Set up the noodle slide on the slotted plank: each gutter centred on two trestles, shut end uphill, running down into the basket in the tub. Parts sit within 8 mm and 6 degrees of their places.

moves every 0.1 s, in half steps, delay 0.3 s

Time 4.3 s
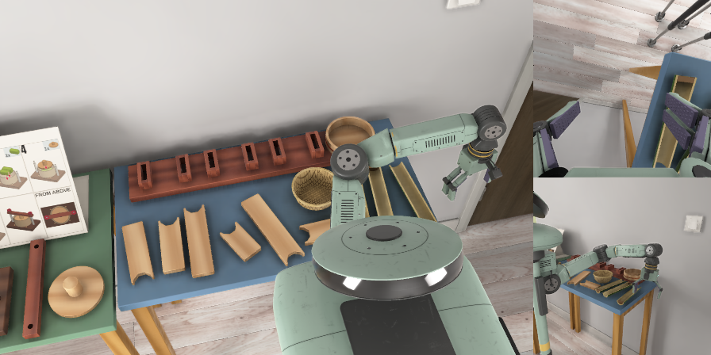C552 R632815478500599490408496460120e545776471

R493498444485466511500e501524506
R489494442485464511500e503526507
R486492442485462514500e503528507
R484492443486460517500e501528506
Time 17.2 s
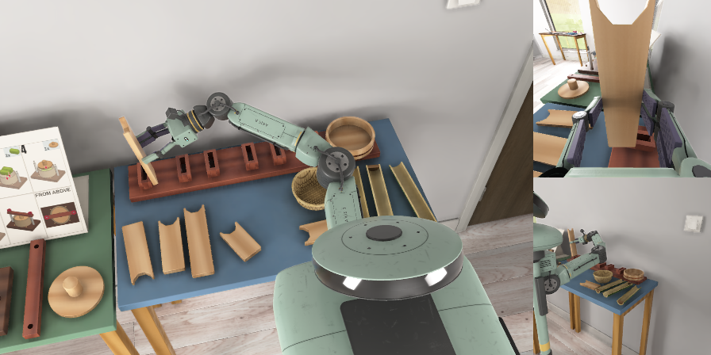C552 R404785502409531471468498595061e536781473

Re502504501
R500498500
hold
hold
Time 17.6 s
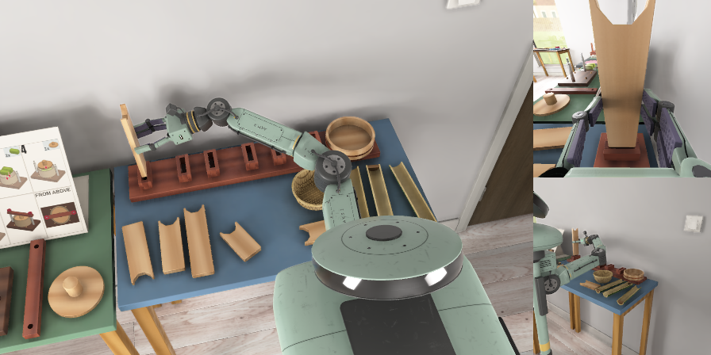C552 R400786510404521481481500598061e534785473

hold
hold
R501500498
hold
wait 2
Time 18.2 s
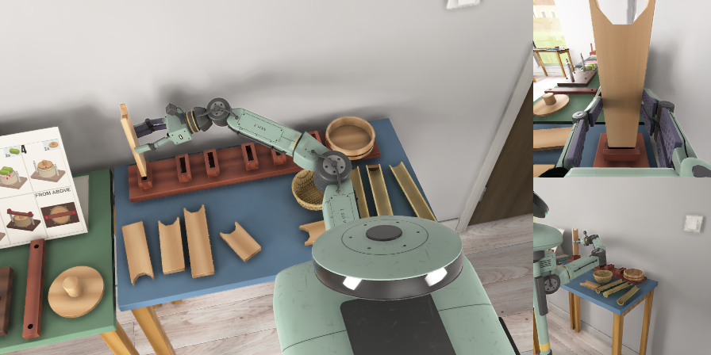C552 R400786510404521481481500598061e534785473

R500502500
R499504497
R498508496
R498510499
R500512500
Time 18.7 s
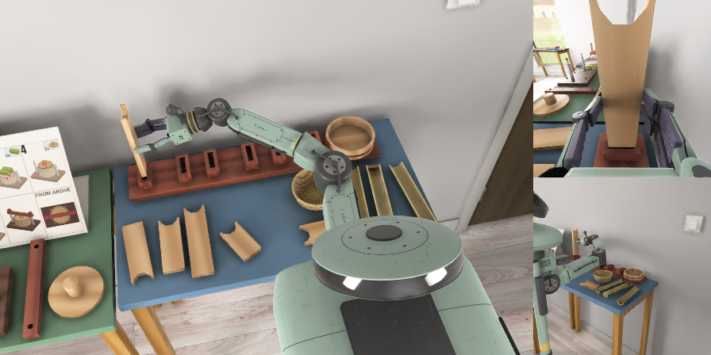C552 R400786510404521481481500598061e535785473

R500512500
R500510500
R500510500
R500510500
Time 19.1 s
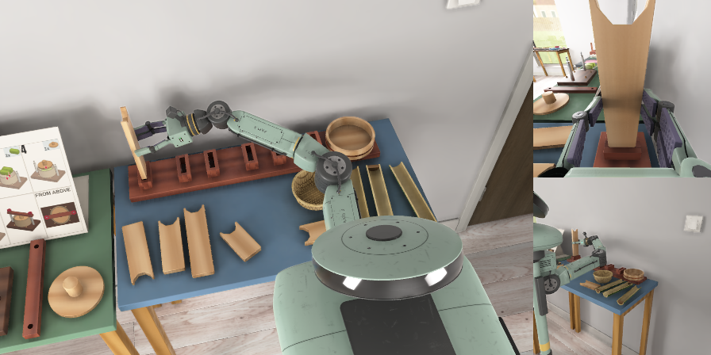C552 R400788510404521481481500598061e535787474

R500512500
R500512500
R501512498
R501510498
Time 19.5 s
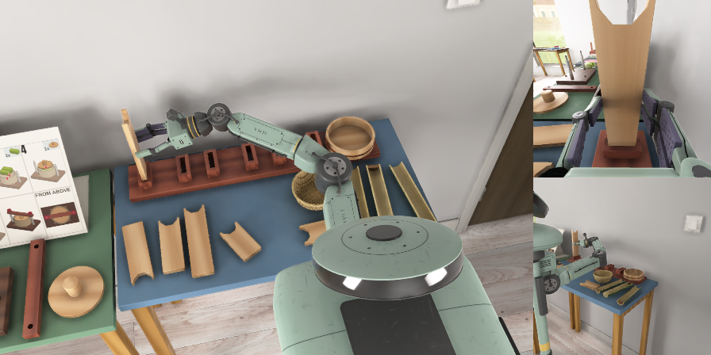C552 R400790510404521482481500598061e535788474

R501510498
R500510500498500499500
R500510500
R500510500
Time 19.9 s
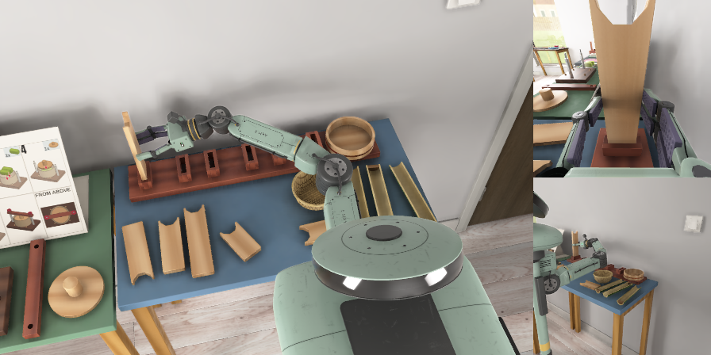C552 R400793510404521482481500598061e536790474

R501510498
R501512498
R500510500
R500508500
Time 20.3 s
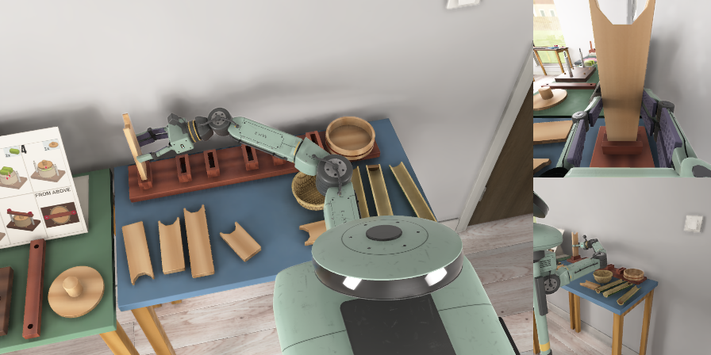C552 R400795510404521482481500598061e536791474

hold
hold
R500504500500500500514
hold
hold
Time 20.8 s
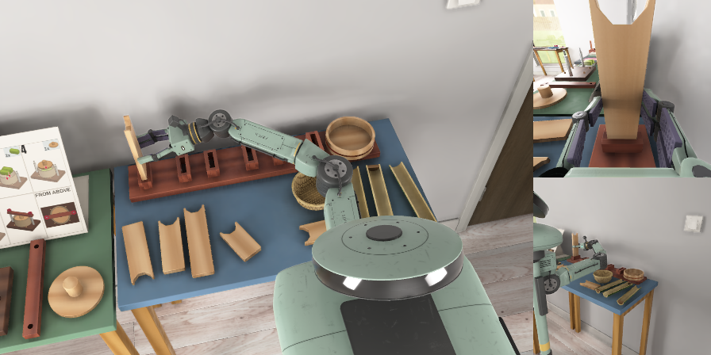C552 R400797510404521482481500598061e536792475

hold
hold
R500498500
hold
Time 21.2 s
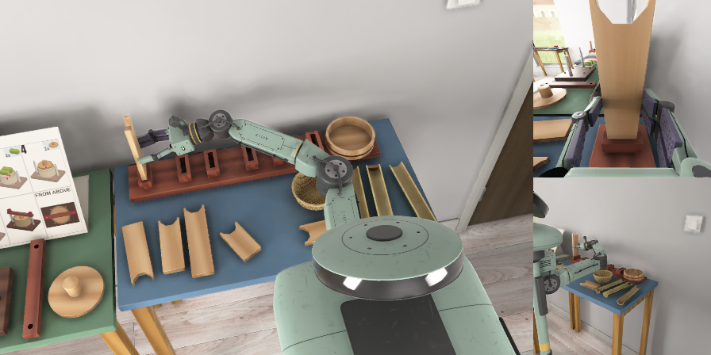C552 R400797510404521482481500598063e536792475

hold
hold
hold
R504498501
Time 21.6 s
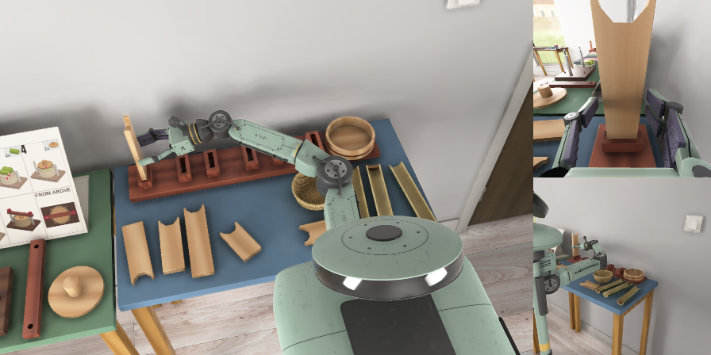C552 R400797510404521482481500598075e536792475

R512498501
R519496494497500498500
R525496478491498492500
R529498454481496485493
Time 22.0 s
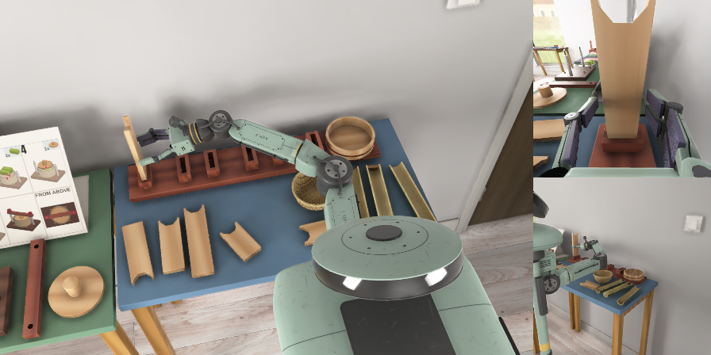C552 R400797510404521482481500598075e536792475

R529500430473492476500e531442487
R526500416469490474500e523434484
R522498411468490473500e513438485
R518502420471490475500
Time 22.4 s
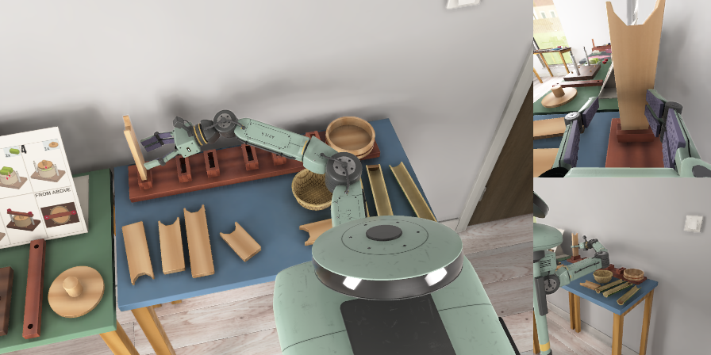C552 R406796503406526478480511597071e542788474

R514502441479492481500
R509500462486494488500
R504500483493496493500
R500500493
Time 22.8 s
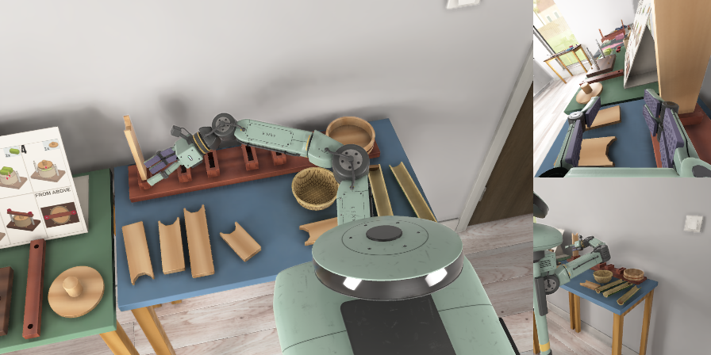C552 R410797486414537466478535591068e546776471

hold
hold
hold
R500502500
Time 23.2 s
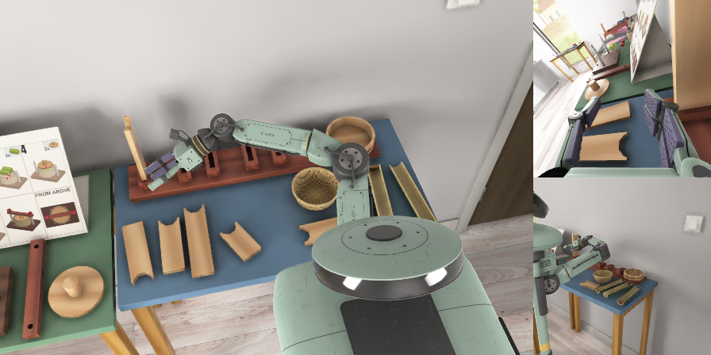C552 R411796483416539462478540589068e545774470

R501502496498498499500
R501506488495498494500
R502510480489498488500e494502501
R503514468485498483500e494504501
R506518460481496478500e492504502
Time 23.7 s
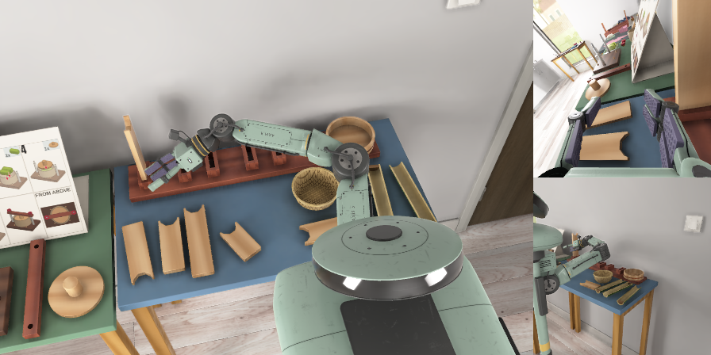C552 R411797482417539461478540589068e545774470

R509520452480496472500e487500501
R514524449478498465500e484500501
R517530446477502460500e484502501
R522534447479504454500e480500501
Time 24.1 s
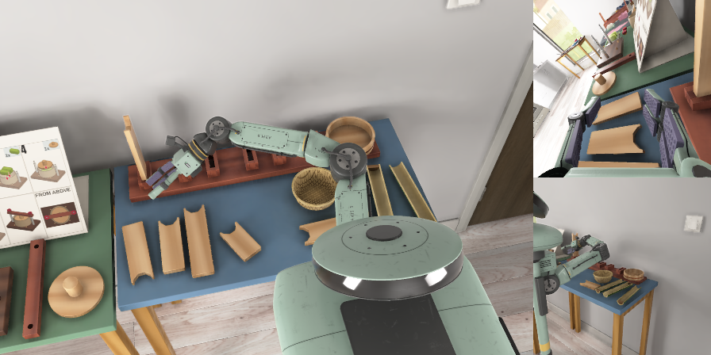C552 R412800476423546455482553583068e544774470

R524534448479506449500e477502501
R528534452481510446500e477502501
R532536457485516441500e477504501
R536536462489520439500e476502500
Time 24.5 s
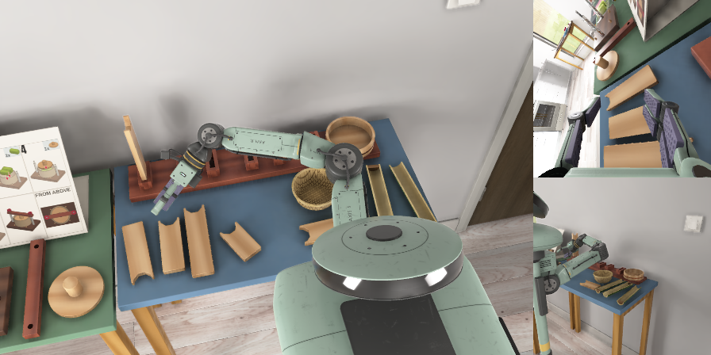C552 R416806465438559448502567574068e541774471

R536534472495524441500e477500499
R538532477498528440500e477500499
R537528484503532443500e476504500
R537524492507534447500e478502500
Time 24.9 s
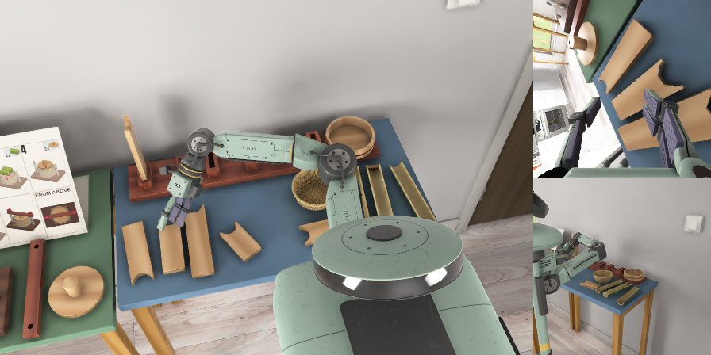C552 R423813456460575448539566565068e537775471

R536520498512536450500e480500498
R530514502513536456500e480500498
R527512504514536461500e480502498
R524508507515536467500e481502499
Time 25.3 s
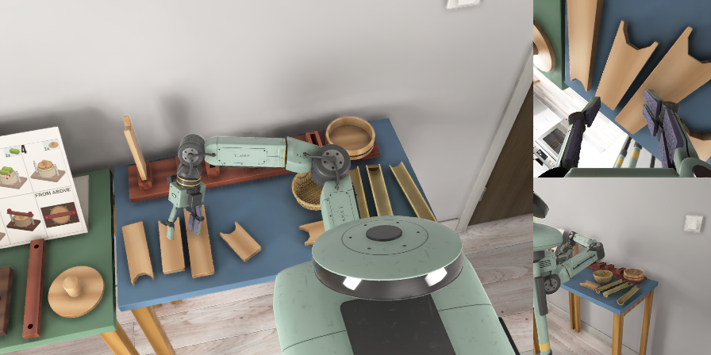C552 R430819453479587456571545554068e532775471

R522504508517532473500e487500498
R517502507516526477500e487500498
R513502506512522482500e487500498
R511500505509518487500e493502500
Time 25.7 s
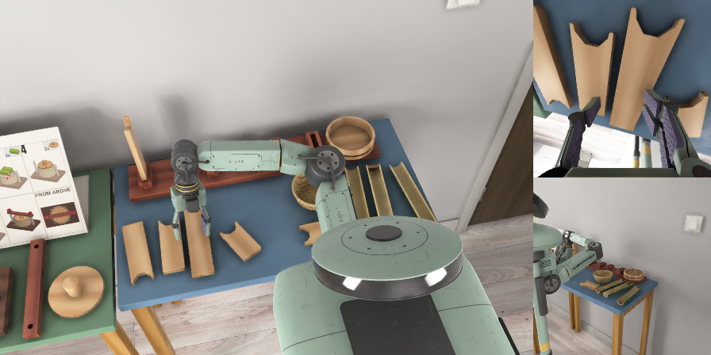C552 R436821455496595470593514534068e529775470

R508500503507512493500e496500499
hold
hold
hold
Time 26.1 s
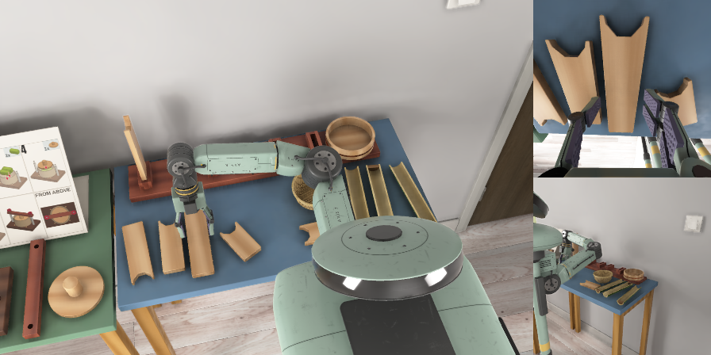C552 R439821456503598479598501520068e526776470

R499506502
R499516502
R498526499
R498530499498500499500
R500526500
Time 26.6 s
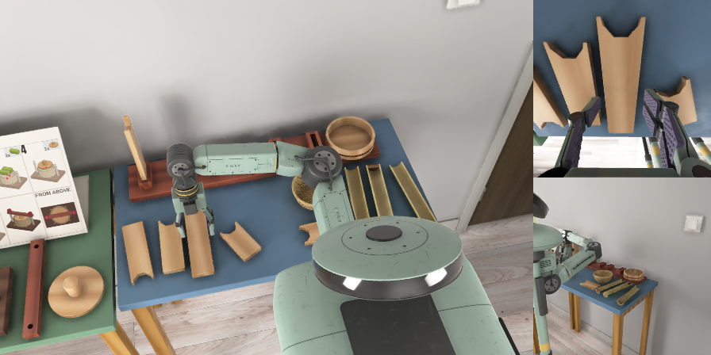C552 R439822456504598480598500519068e526776470

R500522500500500500486
R500512500
hold
hold
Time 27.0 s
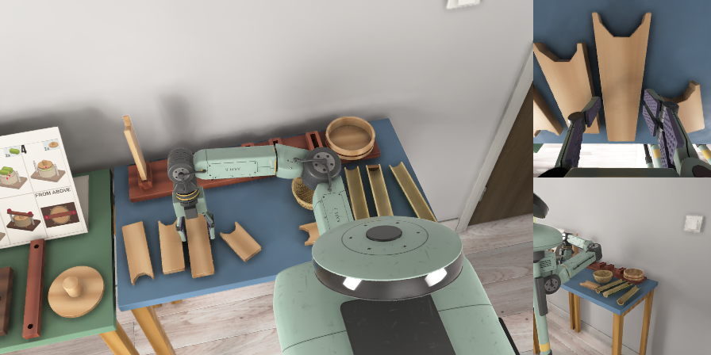C552 R439827456504598479598500519068e526778471

hold
R500492500
R500482500500500500490
R503462502499496504500
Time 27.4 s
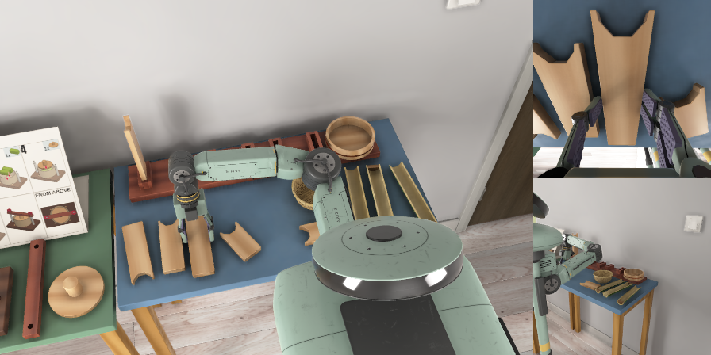C552 R439829456504598479598500519061e526779471

R507444505496490509500
R512426508493482517500
R515416510491478520500
R516410511489474524500
